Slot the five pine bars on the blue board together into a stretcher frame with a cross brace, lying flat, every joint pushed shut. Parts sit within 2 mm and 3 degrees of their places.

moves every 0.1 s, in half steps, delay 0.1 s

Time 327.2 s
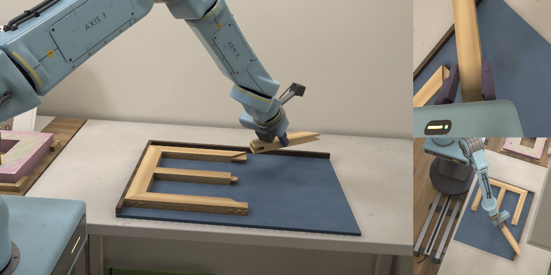C519 R551599526542573554579500439036e482505462

R484512452507464497500
R480514450507464497500
R481516447507464497500
R480516450508464498500
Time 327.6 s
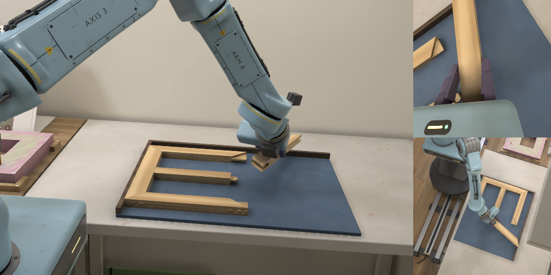C519 R547602515528569566592499462036e484503459

R480518450506464499500
R480520450506462499500
R485530459506468499500
R492548473505480502500
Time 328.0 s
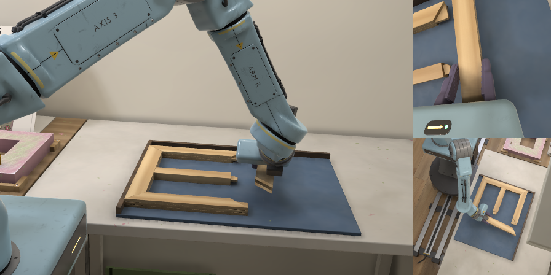C519 R543606504509565575599499488036e492504451

R495542489503490501500
R496520497
R499502498
hold
